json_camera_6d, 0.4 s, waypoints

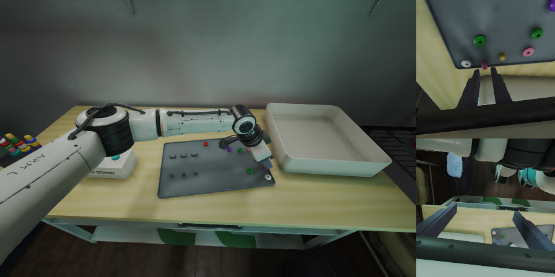R 292 95 117, 0 72 70, -99 -8 8, 128. L 219 88 565, 52 53 67, -21 -68 70, 25. Base. Camera 505, 0 -72 -70
{"right": {"position": [0.292, 0.095, 0.117], "rotation": [-0.109, 0.692, -0.713, -0.994, -0.078, 0.076], "gripper": 0.128}, "left": {"position": [0.219, 0.088, 0.565], "rotation": [-0.830, 0.504, 0.241, -0.209, -0.680, 0.702], "gripper": 0.025}, "base": [0.000, 0.000, 0.000]}

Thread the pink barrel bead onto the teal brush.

{"right": {"position": [0.293, 0.095, 0.117], "rotation": [-0.109, 0.692, -0.714, -0.994, -0.078, 0.076], "gripper": 0.128}, "left": {"position": [0.218, 0.107, 0.584], "rotation": [-0.830, 0.504, 0.240, -0.210, -0.680, 0.702], "gripper": 0.025}, "base": [0.000, 0.000, 0.000]}
